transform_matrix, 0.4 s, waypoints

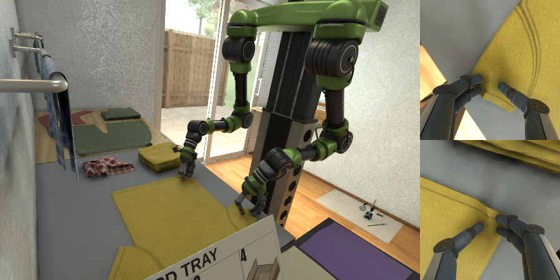R 354 -152 838, 1 0 -100, -88 -47 -1, 19, tips 0 -19 145, 12 18 146, -12 17 146. L 267 176 838, 0 0 -100, 88 -47 0, 26, tips 0 22 145, 12 -21 146, -12 -21 146. Base. Camera 850 605 1382, -59 -72 -36, -80 59 12
right matrix: 0.469 -0.883 0.008 0.354 -0.883 -0.469 0.002 -0.152 0.002 -0.008 -1.000 0.838; gripper: 0.019; thumb: 0.000 -0.019 0.145; index: 0.012 0.018 0.146; middle: -0.012 0.017 0.146
left matrix: 0.470 0.883 0.000 0.267 0.883 -0.470 -0.004 0.176 -0.003 0.002 -1.000 0.838; gripper: 0.026; thumb: 0.000 0.022 0.145; index: 0.012 -0.021 0.146; middle: -0.012 -0.021 0.146
base: 0.000 0.000 0.000

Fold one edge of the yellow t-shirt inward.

right matrix: 0.469 -0.883 0.005 0.358 -0.883 -0.469 0.002 -0.151 0.001 -0.006 -1.000 0.836; gripper: 0.007; thumb: 0.000 -0.013 0.145; index: 0.012 0.011 0.146; middle: -0.012 0.011 0.146
left matrix: 0.471 0.882 -0.002 0.271 0.882 -0.471 -0.003 0.174 -0.004 -0.001 -1.000 0.836; gripper: 0.014; thumb: 0.000 0.016 0.146; index: 0.012 -0.015 0.147; middle: -0.012 -0.015 0.147
